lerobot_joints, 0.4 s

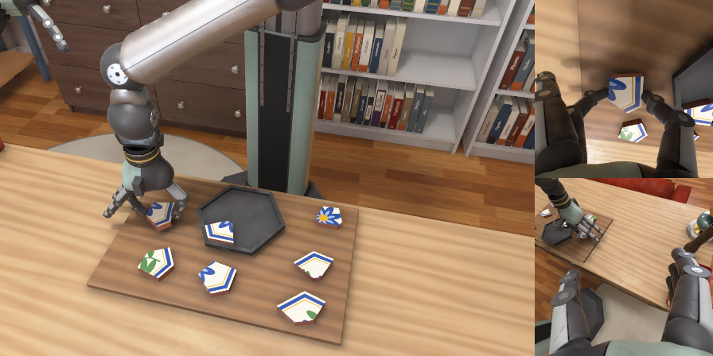R joints -24 60 47 131 -73 4 167, 460 -330 270, 61 46 -64, 60 -80 0, 126, tips 0 -75 145, 23 74 147, 0 74 147, -23 74 147. L joints 94 -3 -123 68 -61 16 88, 571 5 42, -1 0 -100, -24 97 0, 44, tips 0 34 145, 23 -95 136, 0 -28 146, -23 -95 136. Torso joints 752. Base. Camera 1019 418 693, -66 -27 -70, -37 93 0
{"right_j1.pos": -24.1, "right_j2.pos": 59.7, "right_j3.pos": 46.8, "right_j4.pos": 131.4, "right_j5.pos": -72.7, "right_j6.pos": 3.6, "right_j7.pos": 166.7, "right_grip.pos": 100, "right_thumb_x.pos": 0.0, "right_thumb_y.pos": -75.3, "right_thumb_z.pos": 145.1, "right_index_x.pos": 23.0, "right_index_y.pos": 73.7, "right_index_z.pos": 146.7, "right_middle_x.pos": 0.0, "right_middle_y.pos": 73.7, "right_middle_z.pos": 146.7, "right_ring_x.pos": -23.0, "right_ring_y.pos": 73.7, "right_ring_z.pos": 146.7, "left_j1.pos": 94.1, "left_j2.pos": -2.6, "left_j3.pos": -123.1, "left_j4.pos": 68.2, "left_j5.pos": -60.8, "left_j6.pos": 15.7, "left_j7.pos": 87.7, "left_grip.pos": 35, "left_thumb_x.pos": 0.0, "left_thumb_y.pos": 34.1, "left_thumb_z.pos": 144.7, "left_index_x.pos": 23.0, "left_index_y.pos": -95.0, "left_index_z.pos": 135.7, "left_middle_x.pos": 0.0, "left_middle_y.pos": -27.9, "left_middle_z.pos": 146.1, "left_ring_x.pos": -23.0, "left_ring_y.pos": -95.0, "left_ring_z.pos": 135.7, "t1.pos": 752.4, "forward.pos": 0.0, "left.pos": 0.0, "turn_left.pos": 0.0}

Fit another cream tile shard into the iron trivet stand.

{"right_j1.pos": -24.0, "right_j2.pos": 59.8, "right_j3.pos": 46.8, "right_j4.pos": 131.4, "right_j5.pos": -72.7, "right_j6.pos": 3.6, "right_j7.pos": 166.7, "right_grip.pos": 100, "right_thumb_x.pos": 0.0, "right_thumb_y.pos": -75.3, "right_thumb_z.pos": 145.1, "right_index_x.pos": 23.0, "right_index_y.pos": 73.6, "right_index_z.pos": 146.8, "right_middle_x.pos": 0.0, "right_middle_y.pos": 73.6, "right_middle_z.pos": 146.8, "right_ring_x.pos": -23.0, "right_ring_y.pos": 73.6, "right_ring_z.pos": 146.8, "left_j1.pos": 98.6, "left_j2.pos": -1.2, "left_j3.pos": -124.0, "left_j4.pos": 73.1, "left_j5.pos": -60.4, "left_j6.pos": 17.6, "left_j7.pos": 78.3, "left_grip.pos": 24, "left_thumb_x.pos": 0.0, "left_thumb_y.pos": 20.3, "left_thumb_z.pos": 141.7, "left_index_x.pos": 23.0, "left_index_y.pos": -87.8, "left_index_z.pos": 140.7, "left_middle_x.pos": 0.0, "left_middle_y.pos": -8.8, "left_middle_z.pos": 140.5, "left_ring_x.pos": -23.0, "left_ring_y.pos": -87.8, "left_ring_z.pos": 140.7, "t1.pos": 752.0, "forward.pos": 0.0, "left.pos": 0.0, "turn_left.pos": 0.0}
